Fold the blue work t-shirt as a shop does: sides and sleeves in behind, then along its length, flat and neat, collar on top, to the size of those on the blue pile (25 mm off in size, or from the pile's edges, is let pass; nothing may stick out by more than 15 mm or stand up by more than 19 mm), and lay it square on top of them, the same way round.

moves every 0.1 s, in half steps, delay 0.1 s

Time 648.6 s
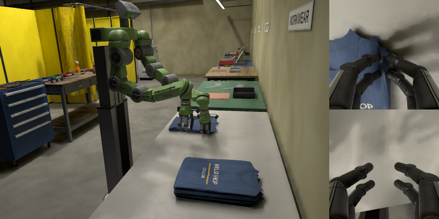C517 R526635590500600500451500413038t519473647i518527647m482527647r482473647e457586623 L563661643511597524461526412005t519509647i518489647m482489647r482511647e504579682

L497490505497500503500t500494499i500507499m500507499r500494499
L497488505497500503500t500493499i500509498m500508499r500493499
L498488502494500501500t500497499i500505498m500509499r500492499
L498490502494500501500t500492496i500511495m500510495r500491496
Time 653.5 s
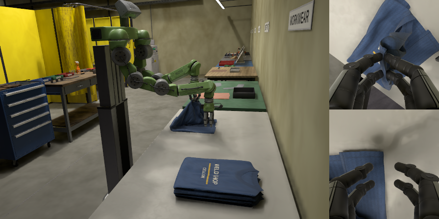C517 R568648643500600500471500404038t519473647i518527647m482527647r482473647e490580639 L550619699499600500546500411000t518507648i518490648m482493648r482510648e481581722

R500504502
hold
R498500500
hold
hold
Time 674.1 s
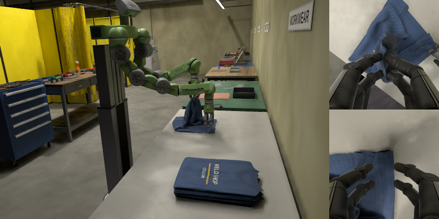C517 R569651649501600501472501404036t519473646i518525646m482526646r482474646e492578641 L550616698499600500546500411000t517506648i518490648m482493648r482510648e481576722

R493514487506500499500
R494518489504500499500t500496501
R494520491503500497500t500499500
R496520493503500497500r500499500
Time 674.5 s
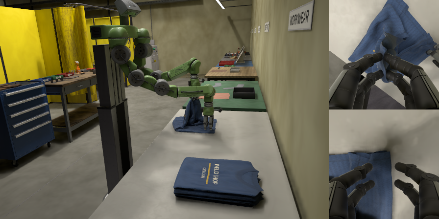C517 R568655647501600504472505404040t519472647i518528647m482528647r482473647e491580639 L550616698499600500546500411000t517506648i518490649m482493648r482510648e481576722

R497522495504500499500
R497518497
R496516499502500500500
R498510498
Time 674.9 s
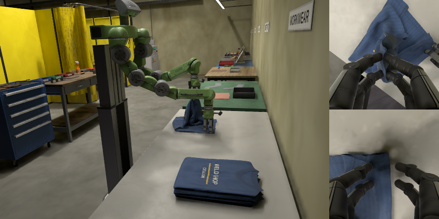C517 R568660646502600507472507404040t519472647i518528647m482528647r482472647e491581638 L550616698499600500546500411000t517506648i518490649m482493648r482510648e481576722

R498508498
hold
hold
hold
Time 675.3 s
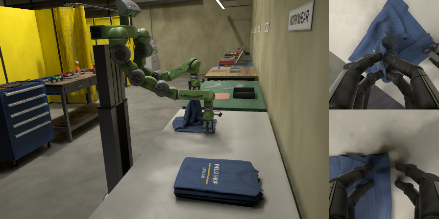C517 R568661646502600507472507404040t519472647i518528647m482528647r482472647e491582638 L550616698499600500546500411000t517506648i518490649m482493648r482510648e481576722

R498498500
R498500500
R498502500
R498502500
R498502500
hold
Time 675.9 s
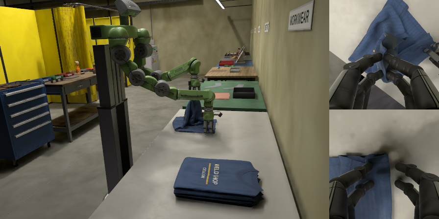C517 R568662646502600507472507404040t519472647i518528647m482528647r482472647e491582638 L550616698499600500546500411000t517506648i518490649m482493648r482510648e481576722

R496502499
R496502499
hold
R498502500
R498504500
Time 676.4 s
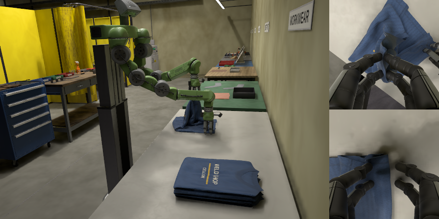C517 R568662646502600507472507404040t519472647i518528647m482528647r482472647e491582638 L550616698499600500546500411000t517506648i518490649m482493648r482510648e481576722

hold
Rt500499500r500499500
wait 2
R496504501502500500500t500504500i500495500m500495500r500505500
R497504503
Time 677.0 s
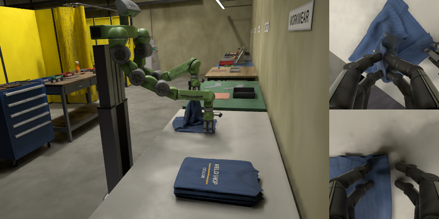C517 R568662646502600507472507404040t518472646i518528647m482528647r482472647e491581638 L550615698499600500546500411000t517506648i518490649m482493648r482510648e481576722

R499504504504500499500t500504500i500495500m500495500
R499504506504500499500t500505500i500495500m500495500r500505500
R497504505504500499500i500495500m500495500r500505500
R497504505504500499500t500504500i500495500m500495500r500505500
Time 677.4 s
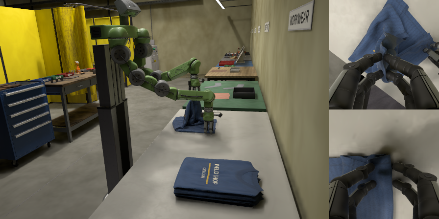C517 R568662647503600509472510405030t518477646i518523647m482523646r482477647e491582638 L550615698499600500546500411000t517506648i518490649m482493648r482510648e481576722

R499504504506500499500t500504500i500495500m500495500r500505500
R499504506t500504500i500495500m500495500r500505500
R497504505504500499500t500504500i500495500m500496500r500505500
R497504505504500499500t500504500i500496500m500496500r500505500
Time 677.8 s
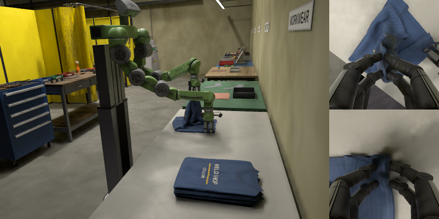C517 R569662648504599512472513405019t518482646i518517646m482517646r482483647e491582637 L550615698499600500546500411000t517506648i518490649m482493648r482510648e481576722

R497504505504500499500t500504500i500495500m500496500r500505500
R497502507504500499500t500504500m500496500r500505500
R497502505504500499500t500504500i500495500m500496500r500505500
R499502504504500499500t500504501i500495500m500495500r500506500
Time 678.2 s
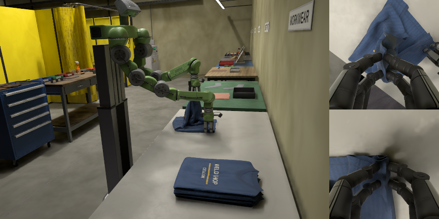C517 R569662649505599515472516405010t518486646i518512647m482514647r482487647e491583637 L550615698499600500546500411000t517506648i518490649m482493648r482510648e481576722

R499502506504500499500t500504501i500495500m500495500r500506500
R499502504504498499500t500504501i500494500m500494500r500506500
R497504503t500506499i500493499m500494499r500507499
Rt500506499i500492499m500493499r500508499
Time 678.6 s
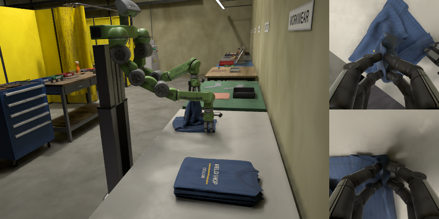C517 R569662650506598518472519406004t518490647i518510648m482511647r482491648e491583637 L550615698499600500546500411000t517506648i518490649m482493648r482510648e481576722

R496504501500500500500t500502499i500496498m500492499r500506499
Rt500506497i500489495m500490496r500510495
Rt500516492i500475487m500476488r500524487
Rt500525487i500464478m500465478r500535477
Rt500526484i500461474m500463475r500538474
R496504501
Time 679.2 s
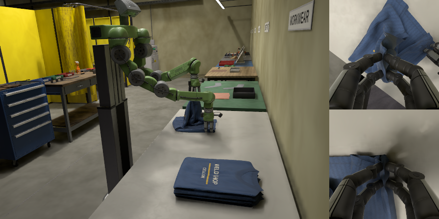C517 R569662650506598518472519406000t518493647i518508648m482509647r482492648e490583637 L550615698499600500546500411000t517506648i518490649m482493648r482510648e481576722

Rt500526485
hold
L498498500
R496494501e502488500 L498488500e502490500
R496476501e502472500 L498472500e502474500
R498458500e502458500 L498456500e502458500
R498446500e502454500 L498448498e502452500
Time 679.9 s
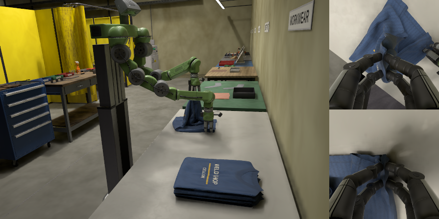C517 R569660650505598518472519406000t518493647i518508648m482509647r482493648e490581637 L550613698499600500546500411000t517506648i518490649m482493648r482510648e481574722

R498446500e502452500 L496446499e504450499
R498452500e504452499 L496454501e502456500
R498464498e506454499 L498468500e502466500
Re506472499
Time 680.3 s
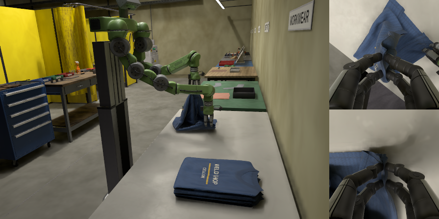C517 R569650650506598518473519406000t518493647i518508648m482509647r482493648e490571637 L550602698500600500546500411000t517506648i518490649m482493648r482510648e481563722

L498496498
R498500500 L498498498
hold
hold
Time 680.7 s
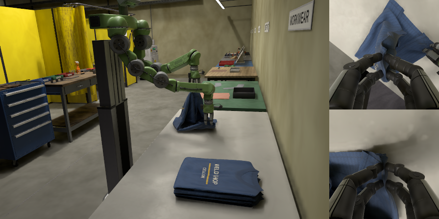C517 R569648650505598518473519406000t518493647i518508648m482509647r482493648e490568637 L550601698499600500546500411000t517506648i518490649m482493648r482510648e481561722

hold
hold
hold
hold
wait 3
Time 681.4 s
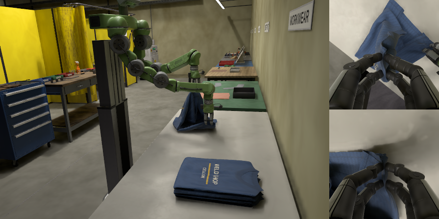C517 R569648650505598518473519406000t518493647i518508648m482509647r482493648e490568637 L550601698499600500546500411000t517506648i518490649m482493648r482510648e481561722

R496496499
R495492497500502500500 L496496501
R495488495500504500500 L497496503500498498500
R492484492500504500500 L497494503
R489482488500506500500 L497492505500496498500
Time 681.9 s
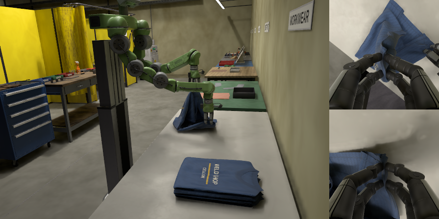C517 R569646650506598518471519406000t518493647i518508648m482509647r482492648e489568637 L550600698500600500547500412000t517506648i518490649m482493648r482510648e480561722

R489476486498508498500 L497490505500496498500
R484470485498510500500 L497490505500496498500
R484466483498510500500 L497490507499494496500
R484464481500512500500 L498488509499494496500
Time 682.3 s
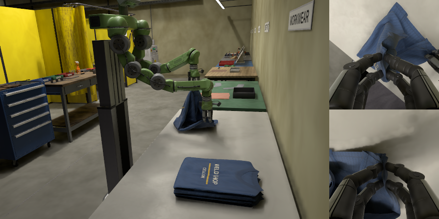C517 R566641647507598517465518408000t518493647i518508648m482509647r482493648e485570636 L550598699502600499549499413000t517506648i518490649m482493648r482510648e480561723

R481460478500514500500 L498486509499494496500
R478456474498516498500 L498486509499492496500
R478454472498516498500 L496484511499490496500
R475454471498518500500 L497482513499490496500
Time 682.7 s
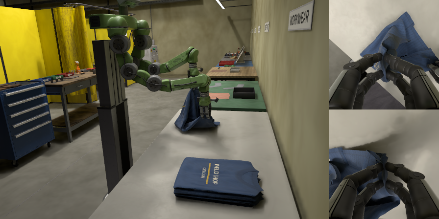C517 R563633642510598515456518412000t518493647i518508648m482509647r482493648e480572634 L550596701505600499554496416000t517506648i518490649m482493648r482510648e478561724

R473452469500520500500 L497484515499490494500
R472452467500522500500 L497484515499488494500
R470450464500522498500 L498482517499488494500
R467448462500524498500 L498480519497486495500
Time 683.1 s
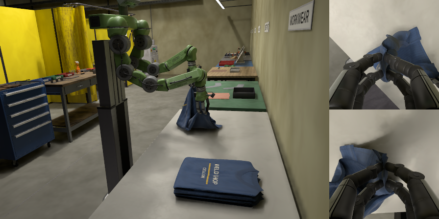C517 R558623635513598513444518419000t518493647i518508648m482509647r482493648e474573632 L550593705509600498560493420000t517506648i518490649m482493648r482510648e477561725

R467448460500526498500 L498480519497486495500
R467448460500528498500 L498480521497486495500
R464448459500528498500 L499480523497484495500
R462450457500528498500 L499480523496482493500
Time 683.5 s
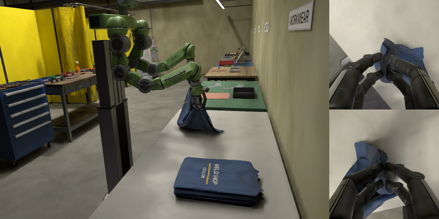C517 R551612627518598510430520432000t518493647i518508648m482509647r482493648e467573631 L551589709513599497567489427000t517506648i518490649m482493648r482510648e475561726

R462450457500530498500 L499480523496484493500
R460452458502530498500 L497482525494484493500
R460452458502530498500 L497482525494482493500
R460456458500530498500 L499482523495482495500
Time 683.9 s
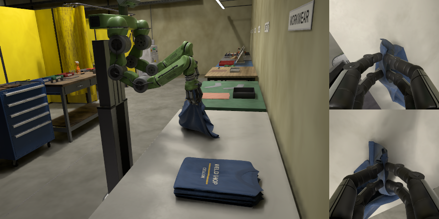C517 R543602617522597506417522449000t518493647i518508648m482509647r482493648e461572629 L551585714519598495575482436000t517506648i518490649m482493648r482510648e473562727

R460458460500532498500 L499484523497484495500
R461460462501532496500 L499484523496484493500
R461462462501530496500 L499486523494484493500m500538474
R459464462501528496500 L499486523494484493500
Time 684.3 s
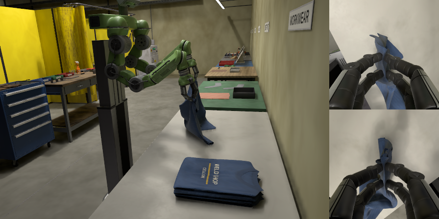C517 R535593609526596501408525469000t518493647i518508648m482509647r482493648e455571628 L551582719524597494581477447000t517506648i518490649m482493648r482510648e472563729

R460466466503528495500 L498488521495484495500
R460468468503528495500e475486499 L498488519495484495500
R462470467503528495500i500462475 L498488519493486495500
R463472469503526495500 L498490519493486495500
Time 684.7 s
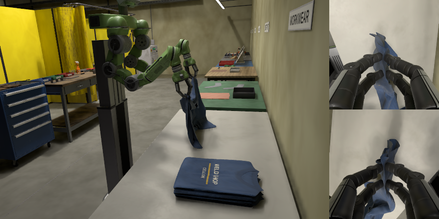C517 R527586601530595497405529489000t518493647i518508648m482509647r482493648e450569628 L552579723528596493586471457000t517506648i518490649m482493648r482510648e471564729

R463476473503524495500 L498492519495486495500
R468478474503522493500 L498492517495488495500
R470480476503522495500 L498492517495490495500
R471482480503520495500 L499492515495490495500
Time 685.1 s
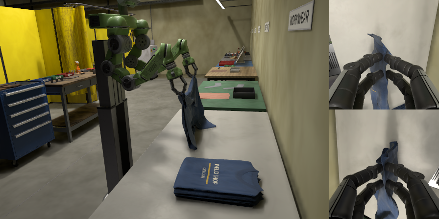C517 R520581595534594494406534506000t518493647i518508648m482509647r482493648e445568628 L552578726532594491588467467000t517506648i518490649m482493648r482510648e471566730

R473484481503518495500e492502502 L499494513495490497500e494500501
R476488485503516495500 L498494511497492497500e494498501
R481488486502512498500 L498496509497492497500e496500501
R483490489502510498500 L497498507e496502501
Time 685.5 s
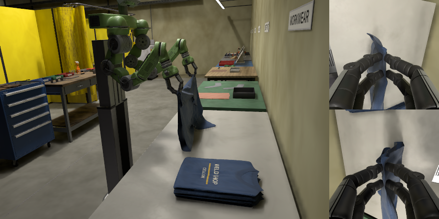C517 R515578591536593492409537518000t518493647i518508648m482509647r482493648e443569628 L552577729535593491589463473000t517506648i518490649m482493648r482510648e470566731

R486492491502508498500 L497496507498496498500e496498501
R490496494502506500500e496502501 Le496496501
R493496497500504500500 L499498504
L498500502500498500500
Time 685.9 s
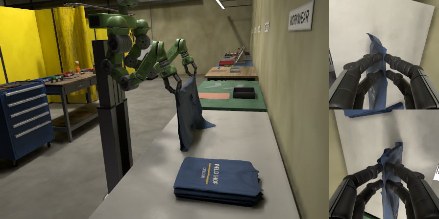C517 R513577590536593491410537523000t518493647i518508648m482509647r482493648e442568628 L552576730536593490589462476000t517506648i518490649m482493648r482510648e469566731

hold
hold
hold
hold
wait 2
